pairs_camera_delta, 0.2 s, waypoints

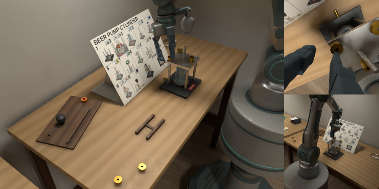R 120 -160 1035, 17 85 50, 97 -23 7, 32. Base. Camera 695, 0 -78 -62

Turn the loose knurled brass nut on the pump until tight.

position x=-2 y=-5 z=+15 rotation rx=-0.3 ry=-0.2 rz=+0.1 | base forward=+0 left=+1 turn_left=+0.0
